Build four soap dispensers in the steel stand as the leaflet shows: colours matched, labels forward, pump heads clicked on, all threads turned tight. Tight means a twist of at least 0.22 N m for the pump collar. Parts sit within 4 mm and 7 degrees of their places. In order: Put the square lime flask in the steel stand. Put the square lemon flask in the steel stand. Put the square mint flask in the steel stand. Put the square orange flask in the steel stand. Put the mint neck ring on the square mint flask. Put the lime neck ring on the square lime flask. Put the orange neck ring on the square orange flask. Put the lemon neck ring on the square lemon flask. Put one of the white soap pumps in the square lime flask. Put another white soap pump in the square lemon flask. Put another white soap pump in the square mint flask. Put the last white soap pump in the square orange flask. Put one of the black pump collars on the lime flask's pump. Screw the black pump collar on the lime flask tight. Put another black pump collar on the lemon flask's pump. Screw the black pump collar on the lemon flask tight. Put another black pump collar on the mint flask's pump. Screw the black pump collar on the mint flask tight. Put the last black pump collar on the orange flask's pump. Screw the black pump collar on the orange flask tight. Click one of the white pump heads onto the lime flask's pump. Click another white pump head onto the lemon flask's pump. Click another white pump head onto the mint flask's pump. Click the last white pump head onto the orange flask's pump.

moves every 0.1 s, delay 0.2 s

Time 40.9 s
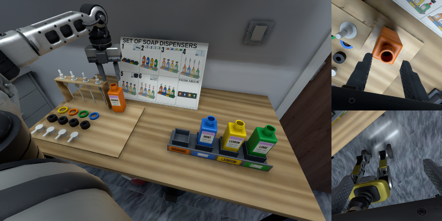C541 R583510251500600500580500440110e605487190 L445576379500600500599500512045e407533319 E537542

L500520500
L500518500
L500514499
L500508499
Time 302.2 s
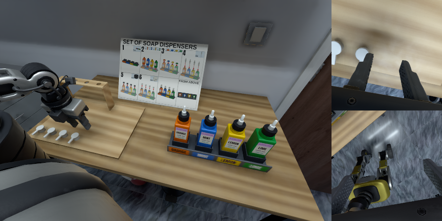C541 R583511251500600500580500440110e605486189 L422601337503599516598500481043e383532270 E537542

L486508501501497500500
L493504500
hold
hold
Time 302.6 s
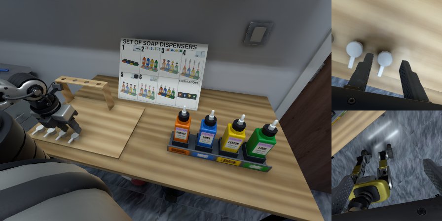C541 R583511251500600500580500440110e605486189 L412606337502599517599500488043e383532265 E537542

hold
L501503500
L501508500
L501513500
L500515500
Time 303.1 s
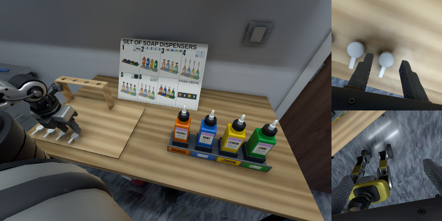C541 R583511251500600500580500440110e605486189 L412607338502599517599500488043e383532265 E537542

L500513500
L500509500
L500505500
hold
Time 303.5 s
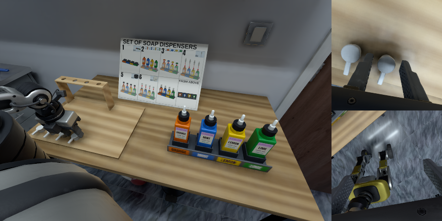C541 R583511251500600500580500440110e605486189 L412613337502599517599500488043e383532267 E537542

hold
L500500500500500500473
hold
hold
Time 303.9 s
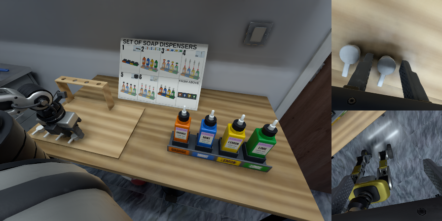C541 R583511251500600500580500440110e605486189 L412614338502599517599500488040e383532268 E537542

hold
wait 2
L500494500e499502494
L502486500
L508477499
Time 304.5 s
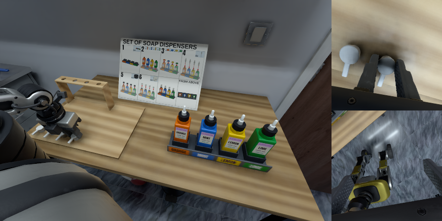C541 R583511251500600500580500440110e605486189 L412613337502599517599500488027e383532268 E537542

L517472497
L531474496e500499505
L544478496e501502515
L549480496e501503525
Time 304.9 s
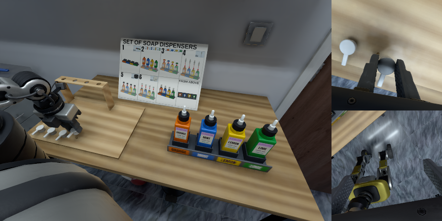C541 R583511251500600500580500440110e605486190 L418603337502598517599500488027e383531266 E537542

L550480495
L550480495
L550481495500500499500
L550481495
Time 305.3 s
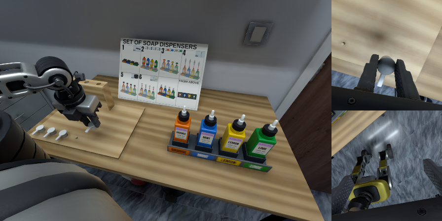C541 R583511251500600500580500440110e605486189 L436595335501598517599501488027e384532276 E537542

L550480494
L551480494500500500500
L551481495
L550481495
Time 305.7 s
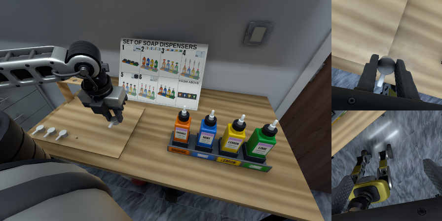C541 R583511251500600500580500440110e605486189 L462585332502598517599500488027e391532297 E537542

L550481495
L550480495e549489541
L550480495
L550480495
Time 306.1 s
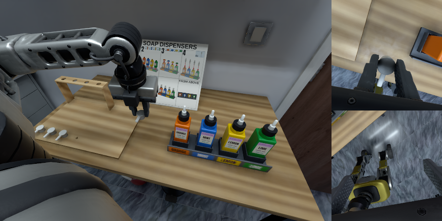C541 R583511251500600500580500440110e605486189 L484576330502598517599500488027e409531320 E537542

L550482494
L551485494
L552488494
L553491495
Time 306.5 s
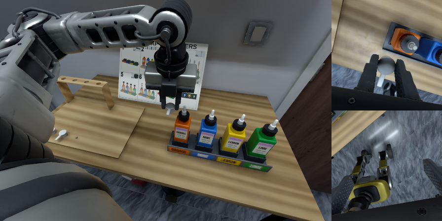C541 R583511251500600500580500440110e605486190 L506567328502599517599500488027e433525334 E537542

L554494495
L554497494
L553499494e551494494
L553500495e550494490
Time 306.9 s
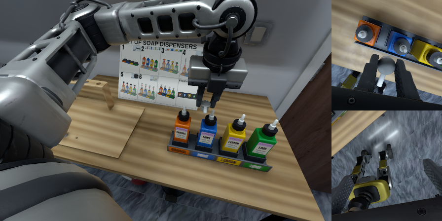C541 R583511251500600500580500440110e605486190 L530564325501599517599501488027e458521337 E537542

L554500495e549496486
L554501495
L553500496
L548500496501500499500
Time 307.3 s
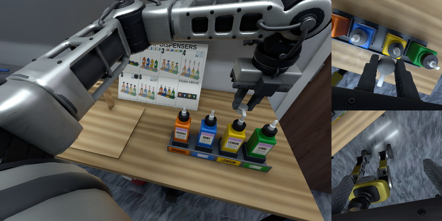C541 R583511251500600500580500440110e605486189 L554564323501599517599501488027e481519333 E537542

L542500496
L530500498
L518500500
L508500501
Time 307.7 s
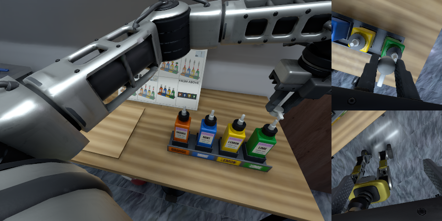C541 R583511251500600500580500440110e605486190 L574563320501599517599501488027e501518323 E537542

L502500501
hold
hold
L500506500
L500511500
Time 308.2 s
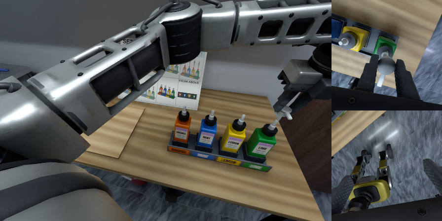C541 R583511251500600500580500440110e605486190 L577563320502598517599500488027e505518320 E537542

L500514500
L500515500
L499514500500501500500
L499512500
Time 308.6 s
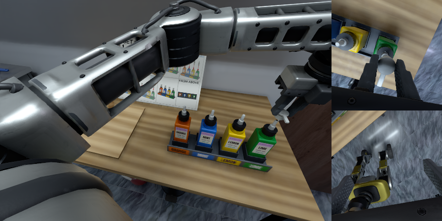C541 R583511251500600500580500440110e605486189 L577566320502598517599500488027e505520320 E537542

L500513500
L500513501
L500512501
hold
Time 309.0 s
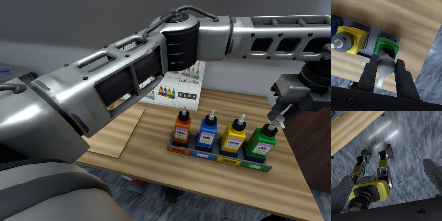C541 R583511251500600500580500440110e605486190 L577571320503598518599500487027e505522321 E537542

L500505501
L500501501
L500498501
L500496500
L500496500
